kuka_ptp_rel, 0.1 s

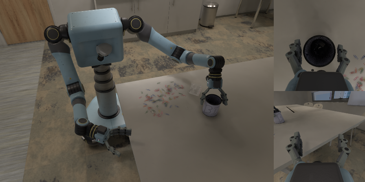R joints 45 -10 65 66 -54 -72, 730 32 805, 57 82 -10, 82 -57 1, 104. L joints 43 49 79 56 -88 -22, 609 541 800, 48 -12 -87, -26 -97 -1, 103. Torso joints 253. Camera 1261 -36 1614, -72 17 -67, 25 97 -2

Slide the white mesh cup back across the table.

L: PTP_REL {A1 0.50, A2 0.20, A3 0.26, A4 0.11, A5 -0.66, A6 0.25}
L: GRIP(102.8)
